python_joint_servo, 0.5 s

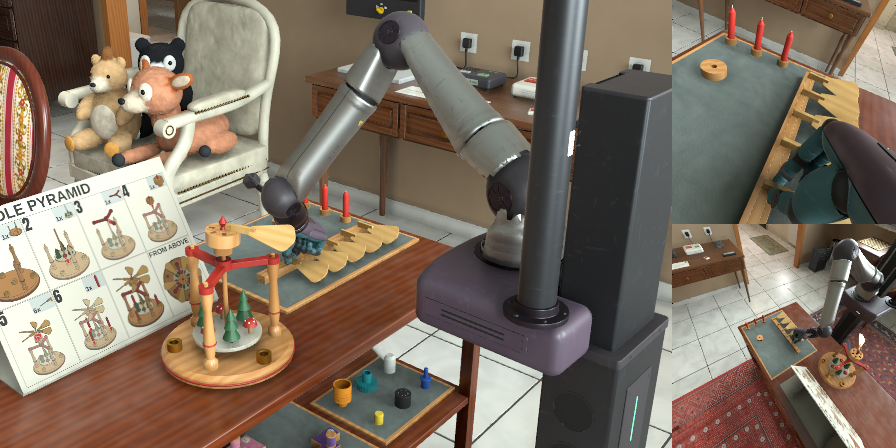R joints 11 58 33 99 88 -64 -7, 600 -2 41, 34 2 -94, 5 -100 0, 0, tips 15 37 125, 16 54 126, 7 44 68, -10 40 60, -21 39 55. Torso joints 674. Base. Camera -508 1060 790, 62 -67 -40, -73 -68 1
arm.servo_j([0.189, 1.012, 0.568, 1.731, 1.537, -1.111, -0.130])
arm.gripper.move(0.000)
arm.move_thumb(0.015, 0.037, 0.125)
arm.move_index(0.016, 0.054, 0.126)
arm.move_middle(0.007, 0.044, 0.068)
arm.move_ring(-0.010, 0.040, 0.060)
arm.move_little(-0.021, 0.039, 0.055)
torso.move(0.674)
base.move(0.000, 0.000, 0.000)

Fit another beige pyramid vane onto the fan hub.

arm.servo_j([0.211, 0.935, 0.604, 1.772, 1.574, -1.110, -0.192])
arm.move_thumb(0.016, 0.045, 0.122)
arm.move_index(0.018, 0.045, 0.123)
arm.move_middle(0.007, 0.045, 0.064)
arm.move_ring(-0.010, 0.041, 0.058)
arm.move_little(-0.021, 0.040, 0.053)
